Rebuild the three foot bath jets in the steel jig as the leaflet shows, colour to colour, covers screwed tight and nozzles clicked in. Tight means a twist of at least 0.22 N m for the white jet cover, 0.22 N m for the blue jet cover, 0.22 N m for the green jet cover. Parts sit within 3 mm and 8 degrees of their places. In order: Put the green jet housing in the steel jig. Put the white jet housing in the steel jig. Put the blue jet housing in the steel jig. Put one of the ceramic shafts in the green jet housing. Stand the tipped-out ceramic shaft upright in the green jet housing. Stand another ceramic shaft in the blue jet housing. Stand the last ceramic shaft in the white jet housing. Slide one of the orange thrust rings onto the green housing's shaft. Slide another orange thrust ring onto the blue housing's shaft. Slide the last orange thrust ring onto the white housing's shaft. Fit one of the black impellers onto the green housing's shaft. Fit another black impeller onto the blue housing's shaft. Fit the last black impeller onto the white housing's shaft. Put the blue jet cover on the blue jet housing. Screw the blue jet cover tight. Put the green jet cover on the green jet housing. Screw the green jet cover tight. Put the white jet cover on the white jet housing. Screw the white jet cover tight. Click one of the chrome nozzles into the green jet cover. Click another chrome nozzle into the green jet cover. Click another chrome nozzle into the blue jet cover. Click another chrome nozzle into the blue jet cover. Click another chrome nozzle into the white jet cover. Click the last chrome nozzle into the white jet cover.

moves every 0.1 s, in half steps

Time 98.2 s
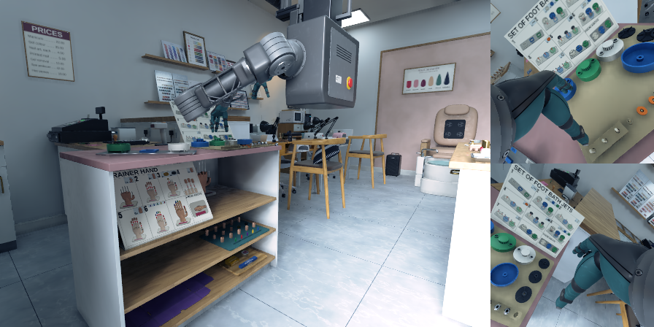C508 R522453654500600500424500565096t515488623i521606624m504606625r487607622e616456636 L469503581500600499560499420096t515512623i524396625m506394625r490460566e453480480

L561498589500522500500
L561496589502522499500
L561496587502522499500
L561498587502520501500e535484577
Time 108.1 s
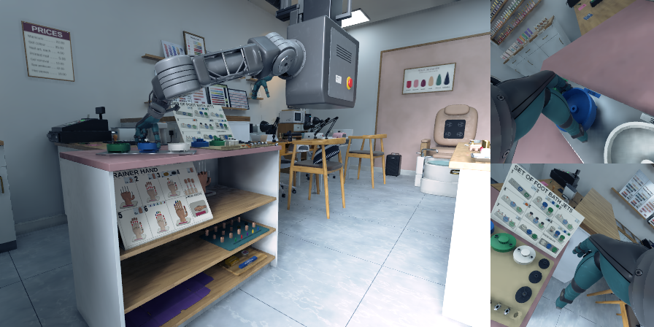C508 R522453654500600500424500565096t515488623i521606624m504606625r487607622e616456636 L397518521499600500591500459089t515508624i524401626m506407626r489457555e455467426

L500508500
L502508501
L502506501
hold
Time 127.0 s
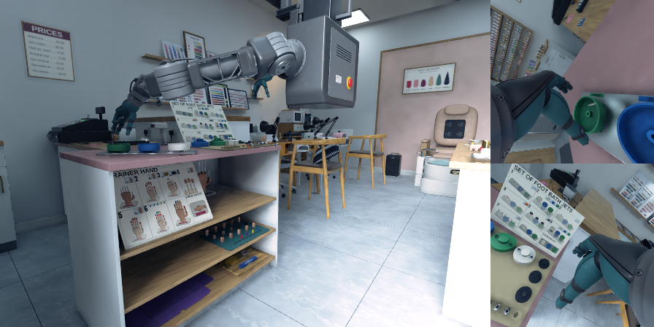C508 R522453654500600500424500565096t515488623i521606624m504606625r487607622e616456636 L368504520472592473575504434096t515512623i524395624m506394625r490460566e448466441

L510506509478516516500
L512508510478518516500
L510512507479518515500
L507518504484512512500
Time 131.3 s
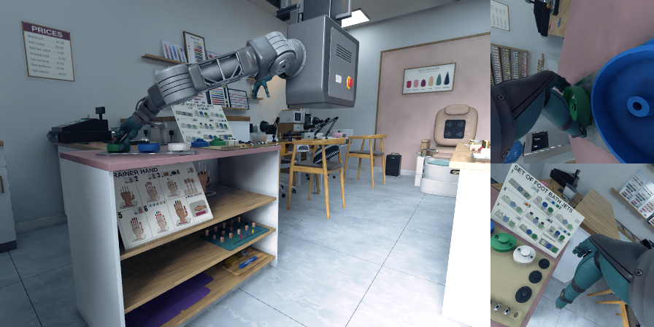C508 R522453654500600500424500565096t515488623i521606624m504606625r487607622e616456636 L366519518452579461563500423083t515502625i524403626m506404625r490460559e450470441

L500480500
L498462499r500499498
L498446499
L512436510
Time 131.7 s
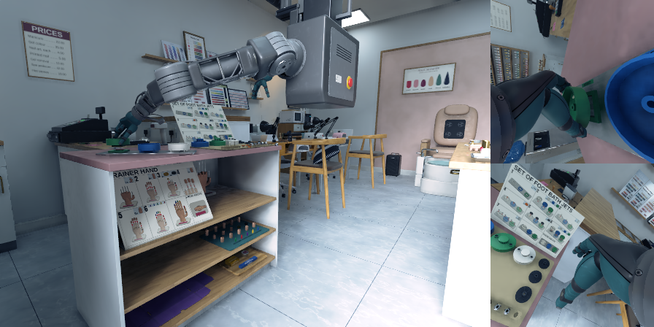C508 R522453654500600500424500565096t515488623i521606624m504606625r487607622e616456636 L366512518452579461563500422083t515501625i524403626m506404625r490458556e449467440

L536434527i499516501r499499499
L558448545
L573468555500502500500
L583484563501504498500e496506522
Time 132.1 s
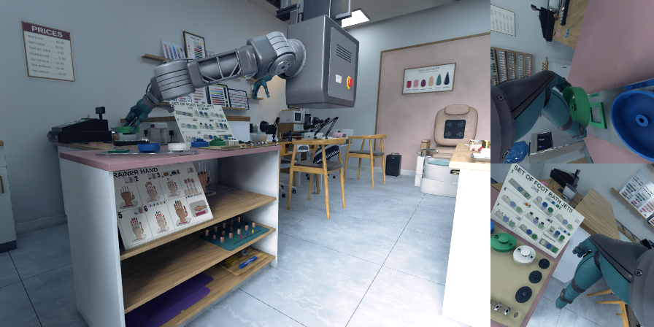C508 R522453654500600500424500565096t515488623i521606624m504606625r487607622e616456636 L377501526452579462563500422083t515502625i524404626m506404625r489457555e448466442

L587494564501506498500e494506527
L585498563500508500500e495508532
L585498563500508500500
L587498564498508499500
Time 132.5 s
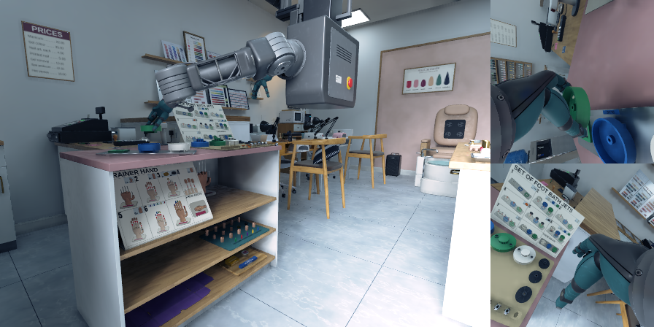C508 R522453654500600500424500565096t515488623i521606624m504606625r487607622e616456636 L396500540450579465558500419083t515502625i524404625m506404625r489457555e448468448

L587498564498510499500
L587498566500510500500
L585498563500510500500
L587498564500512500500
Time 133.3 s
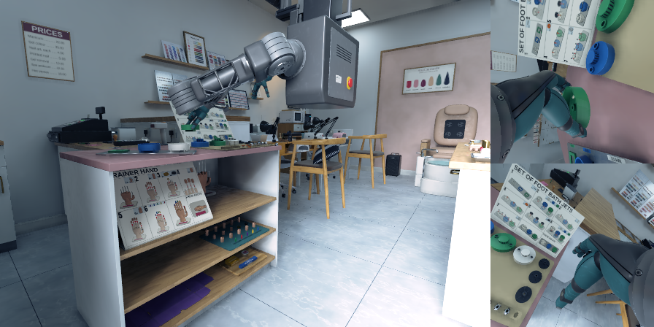C508 R522453654500600500424500565096t515488623i521606624m504606625r487607622e616456636 L434499568445579473544500410083t515502625i524404625m506404625r489457555e449475472

L588498562500512500500e519510570
L588498562500512500500e522508571
L585498563500512500500e526506573
L585498563500510500500e530504574
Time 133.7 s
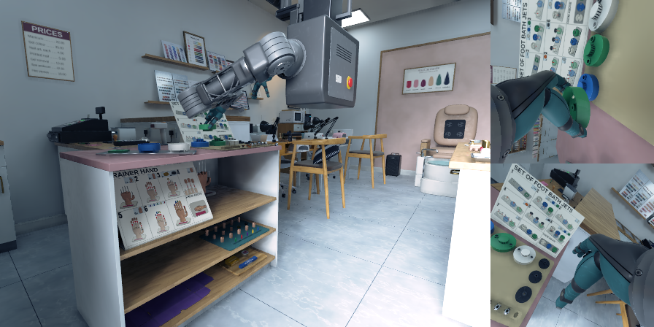C508 R522453654500600500424500565096t515488623i521606624m504606625r487607622e616456636 L453499582442579478535500407083t515502625i524404625m506404625r489457555e454477488

L587498564500510500500e534502575
L588498562501510498500
L584498561501510498500
L579496557500510500500t502473501i498517502
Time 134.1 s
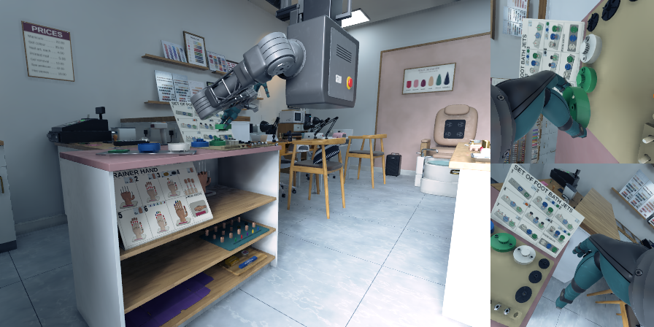C508 R522453654500600500424501565096t515488623i521606624m504606625r487607622e616456636 L472499596441579482529500404083t515502625i524404625m506404625r489457555e463477504

L570496550500508500500
L562498544500506500500
L553500539
L543500532502502501500e523484534
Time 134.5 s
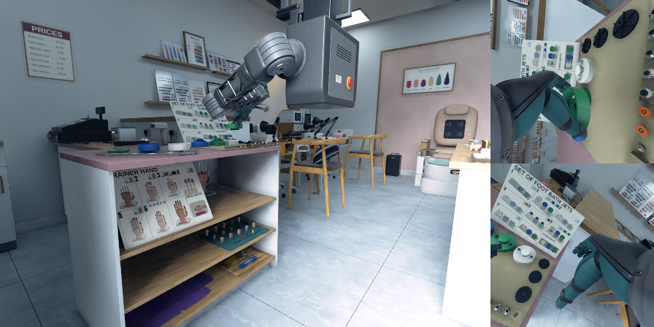C508 R522453654500600500424500565096t515488623i521606624m504606625r487607622e616456636 L486498606440579484525499403083t516502625i524404626m506404625r489457555e472477515

L532498524502504501500e509472526
L519500514502502492500e500480513
L507504506506500479500e493502494
L498506501507500469500t500472500m501516499
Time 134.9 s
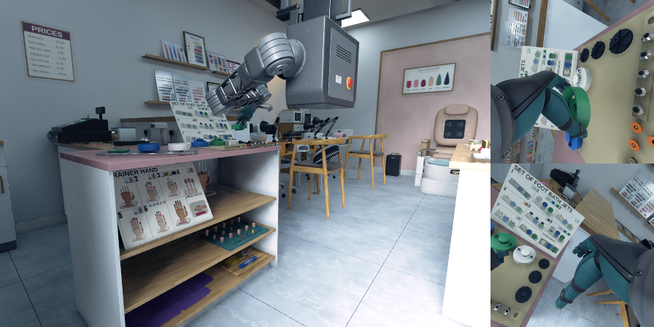C508 R522453654500600500424500565096t515488623i521606624m504606625r487607622e616456636 L491499610446583487524500403083t516502625i523404626m506404625r489457555e473473518

L494506498508500465500
L492504498508500465500
L494504498508500465500
L494506498509500463500
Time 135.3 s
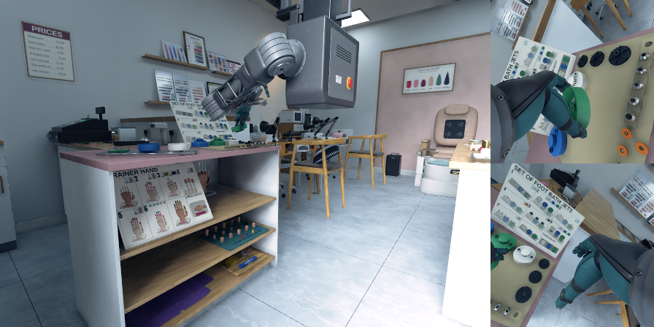C508 R522453654500600500424500565096t515488623i521606624m504606625r487607622e616456636 L491500609469595492523500403083t515502625i524404626m506404625r489457555e470479512

L494506498511500464500
L492506498510500466500
L492506498508500465500
L494506500508500465500
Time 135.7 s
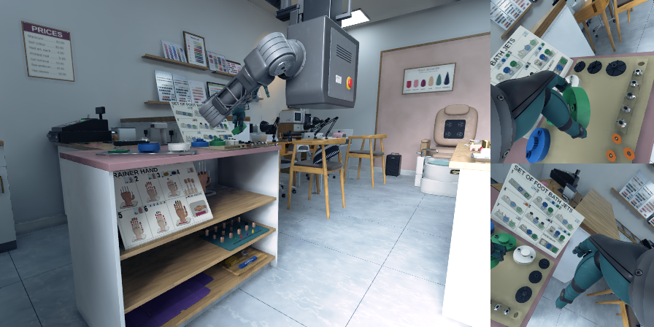C508 R522453654500600500424500564096t515488623i521606624m504606625r487607622e616456636 L491502609496600499523500403083t515502625i524404626m506404625r489457555e469485506

L494506500508500465500
L494506498508500465500
L494508498509500463500
L494508498509500463500
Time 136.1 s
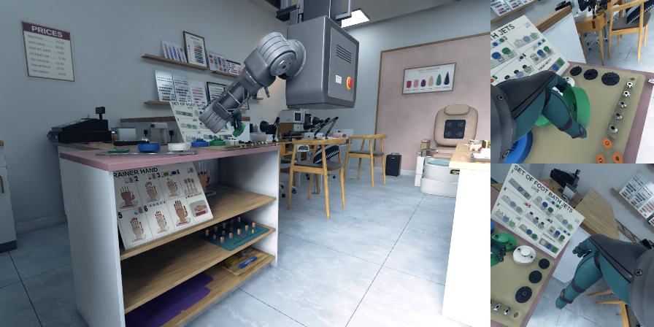C508 R522453654500600500424500565096t515488623i521606624m504606625r487607622e616456636 L490503609523597505523500403083t515502625i524404626m506404625r489457555e470491500

L494508498508500465500
L494508498508498465500e505520476
L494508498508498465500e501514477
L494508498508500465500e495508475
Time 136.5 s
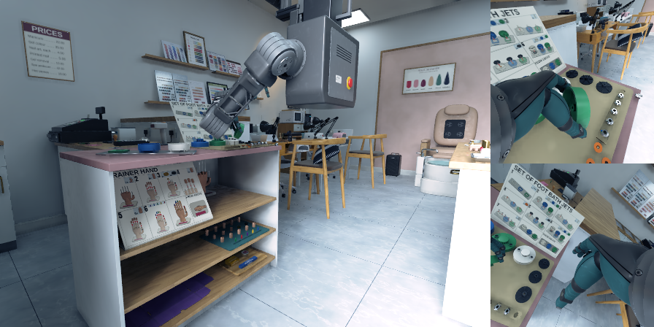C508 R522453654500600500424500564096t515488623i521606624m504606625r487607622e616456636 L490504609548587511524500403083t515502625i524404626m506404625r489457555e471495495

L496510499508500465500e498510479
L496510501511500464500e510518482
L494510500511500464500e511520484
L496512499508500465500e505514485
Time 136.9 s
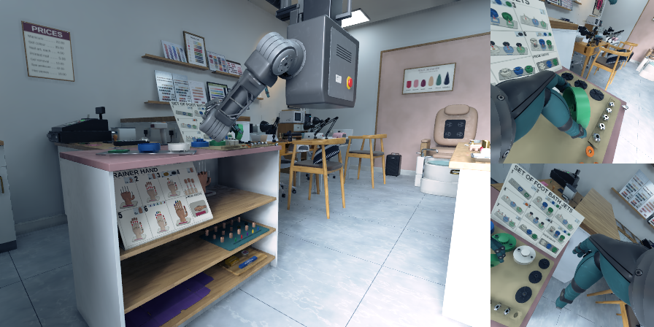C508 R522453654500600500424500565096t515488623i521606624m504606625r487607622e616456636 L490506609570570517523500403083t515502625i524404626m506404625r489457555e472498491

L496510499508500465500e506512487
L496512499508500465500t503472501i498516501m500516499
L498512499509500463500
L500510500507498471500
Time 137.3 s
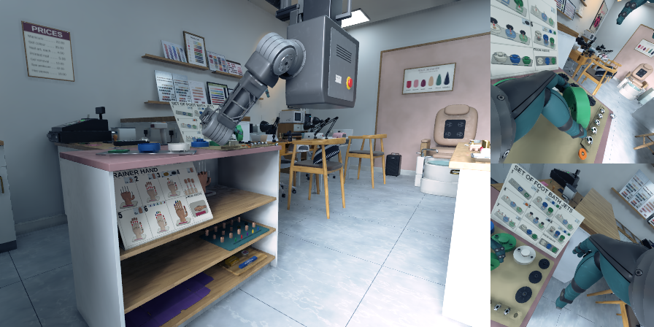C508 R522453654500600500424500565096t515488623i521606624m504606625r487607622e616456636 L490507609586547520523500403083t515502625i523404626m506405625r489457555e475502490

hold
L498500499501500498500
hold
hold
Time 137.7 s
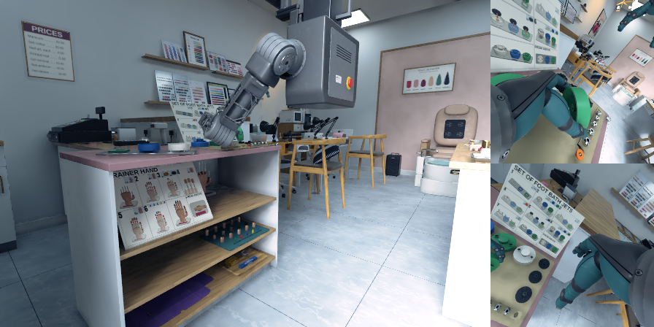C508 R522453654500600500424500564096t515488623i521606624m504606625r487607622e616456636 L490508609588542521523500403083t516502625i523404626m506405626r489457555e477503489

L500506500503500484500
L500512500507500471500
L501516498508500467500
L500514500509500471500t501472501i499516501
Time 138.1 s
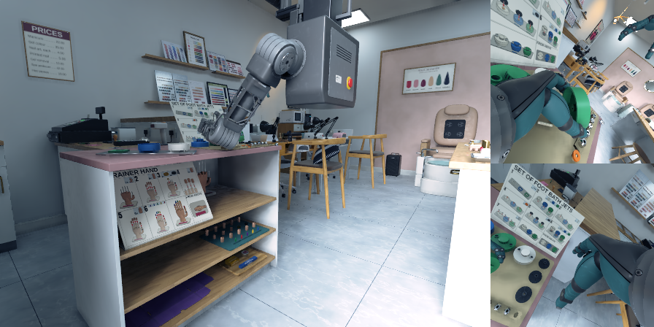C508 R522453654500600500424500565096t515488623i521606624m504606625r487607622e616456636 L490509609594525522523500403083t516502625i523404626m506405626r489457555e481506490

L500510500505500483500
hold
hold
hold
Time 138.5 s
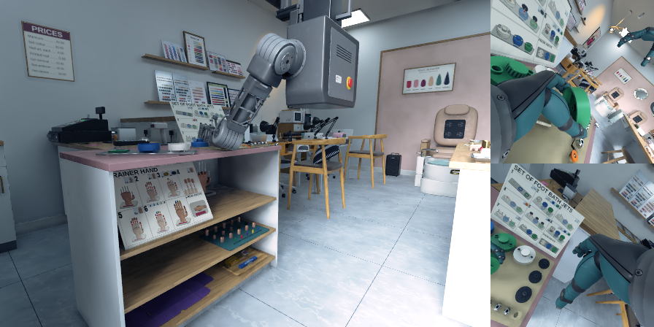C508 R522453654500600500424500565096t515488623i521606624m504606625r487607622e616456636 L490510609596518523523500403083t515503625i523404626m506405626r489457555e483507491

hold
hold
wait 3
L500492500496500513500
L500486500492500527500
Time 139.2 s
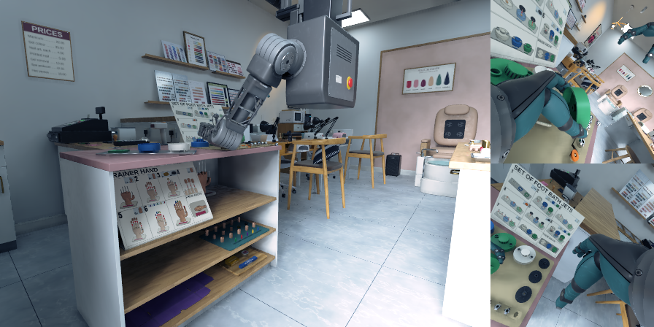C508 R523453654500600500424500565096t515488623i521606624m504606625r487607622e616456636 L490509609594525523523500403083t515503625i523405626m506405626r489457555e482507491

L498482501492500535500
L499484502492500535500
L502486501492500535500
L504488501492500535500
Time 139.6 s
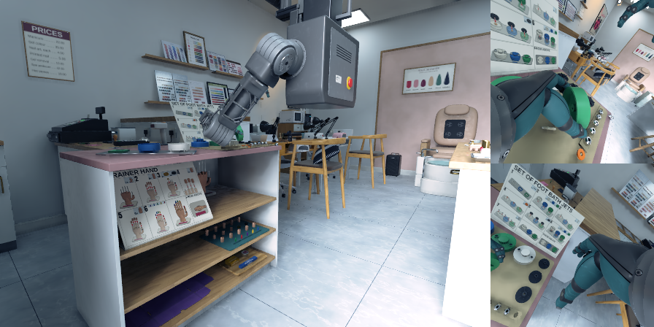C508 R522453654500600500424500565096t515488623i521606624m504606625r487607622e616456636 L490507609584550520523500403083t515503625i523405626m506405626r489457555e475502489

L502486501492500535500
L502488501492500535500
L504488501492500535500
L506488502492502535500
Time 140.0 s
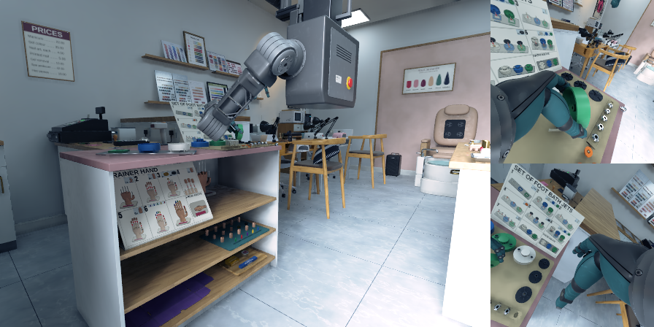C508 R522453654500600500424500565096t515488623i521606624m504606625r487607622e616456636 L490505609568572516523500403083t515503625i523405626m506405626r489457555e470497490

L504490501492502535500
L503490503492500535500
L504490501492500535500
L506490502492500535500e482466520
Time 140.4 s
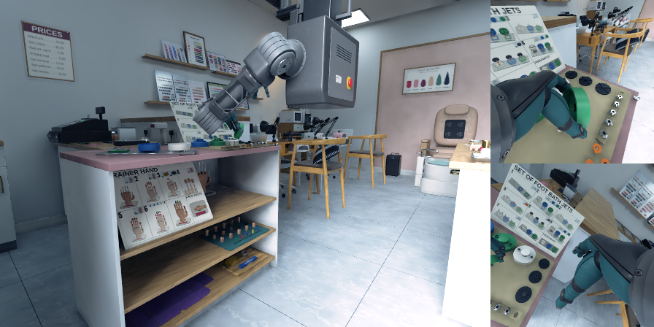C508 R522453654500600500424500565096t515488623i521606624m504606625r487607622e616456636 L490504609547588511523500403083t515503625i523404626m506405626r489457555e466491493

L506490502492500535500
L504490501492500535500
L506492502492500535500
L506492502491500537500
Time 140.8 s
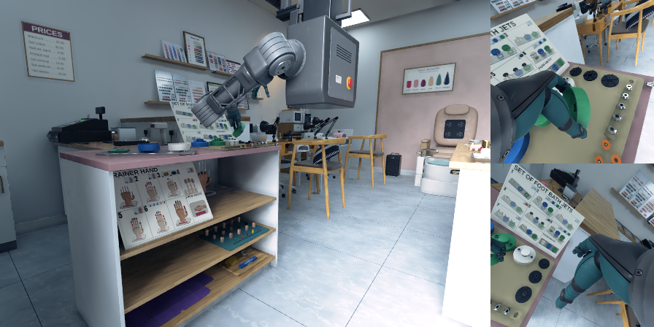C508 R522453654500600500424500565096t515488623i521606624m504606625r487607622e616456636 L490503609521598506524500403083t515503625i523404626m506405626r489457555e463484498

L508492502490500534500
L508492502490500534500
L506492502492500535500
L506492502492502535500
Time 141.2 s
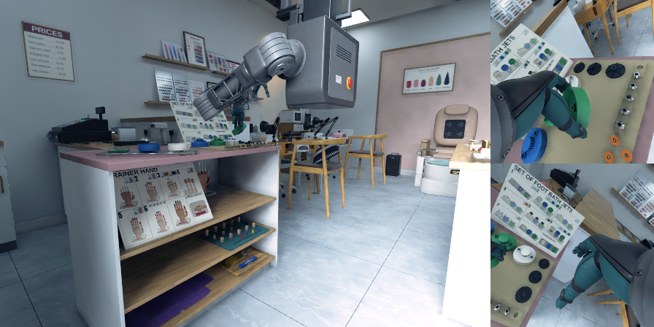C508 R522453654500600500424500565096t515488623i521606624m504606625r487607622e616456636 L491501609495600499524500403083t515503625i524404626m506405626r489457555e464478505

L506494502492502535500t500472501
L506494502492500535500
L506494502492500535500
L506494502492500535500
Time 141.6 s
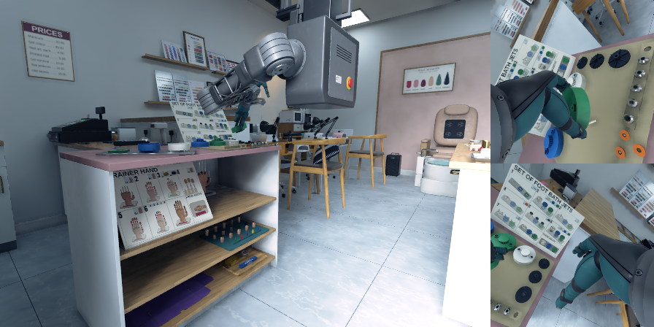C508 R522453654500600500424500565096t515488623i521606624m504606625r487607622e616456636 L491500609469595493523500403083t515503625i524405626m506405626r489457555e466473511

L506494500492500535500
L506494500492500535500
L508492502492500535500
L504492501490500533500
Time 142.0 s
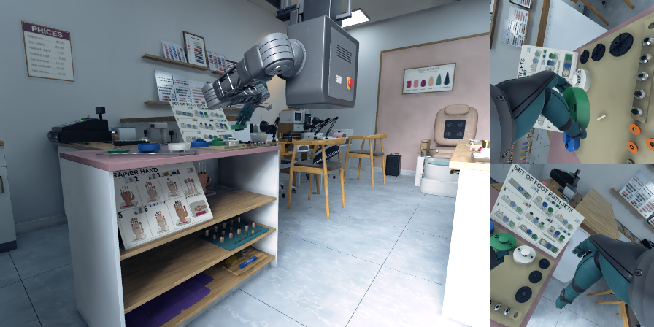C508 R522453654500600500424500565096t515488623i521606624m504606625r487607622e616456636 L491498609445582487523500403083t515503625i524405626m506405626r489457555e469467518

L492496493494500521500
L478498483498498508500t502472501e484490489
L461502471
L450500464501496498500
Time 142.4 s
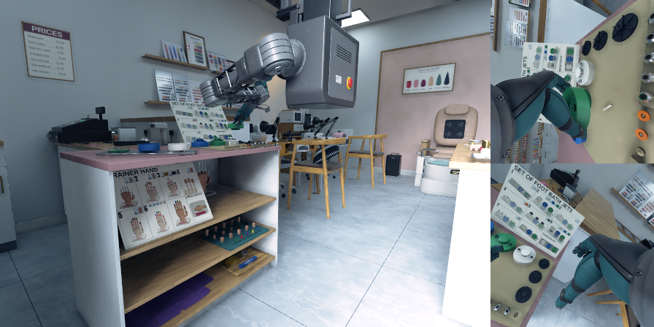C508 R522453654500600500424500564096t515488623i521606624m504606625r487607622e616456636 L485498605440578485524500403083t515503625i524405626m506405626r489457555e467465517

L437500454501494498500
L426502446500492500500
L418504440498490499500e453496434
L414502439498490499500
